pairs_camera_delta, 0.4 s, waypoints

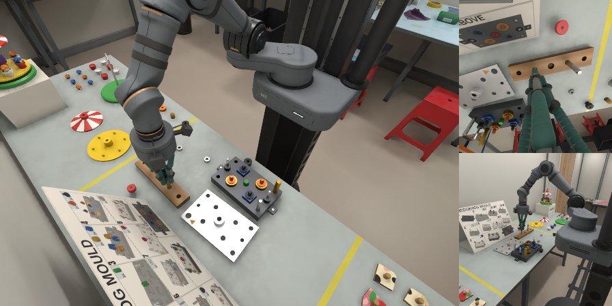R -189 77 686, -3 63 77, -98 -19 11, 10. Base. Camera 657, 3 -63 -78

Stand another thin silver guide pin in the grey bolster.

position x=+6 y=-19 z=-22 rotation rx=-0.1 ry=+0.0 rz=+0.0 grip=-10
